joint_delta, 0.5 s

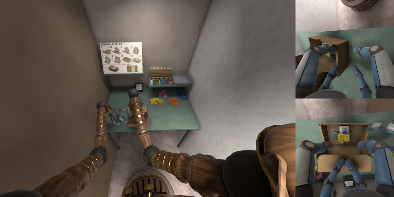R joints -55 29 41 93 -24 -104 -26, 681 9 186, 18 -3 -98, 82 56 13, 58, tips 0 -65 179, 66 1 179, 1 13 169, -11 -1 170. L joints 3 22 5 71 34 -103 -59, 673 147 64, -10 -59 -80, -58 69 -43, 81, tips 0 50 179, 49 0 178, -1 -51 179, -50 0 179. Torso joints 530. Base. Head -8 47. Camera 110 -10 974, 67 -10 -74, -14 -99 0

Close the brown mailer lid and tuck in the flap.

R475462502512512527526507t500500500i499499500m496507506r496502504 L509508517455539511473499t500500500i495508500m500502500r500500500 T498 B500500500
